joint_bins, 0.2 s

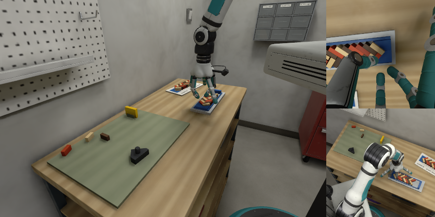R joints -36 40 115 -1 26 -40, 441 273 899, 1 -1 -100, 22 98 -1, 26, tips 0 -21 146, 113 -37 129, 13 17 147, -12 17 147, -112 -36 130. Torso joints 785. Base. Camera -266 584 1207, 88 -16 -45, -20 -98 -3

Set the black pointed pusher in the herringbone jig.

104 127 129 128 127 170 42 128 128 128 128 128 128 128 128 128 128 128 128 128 128 128 128 128 128 128
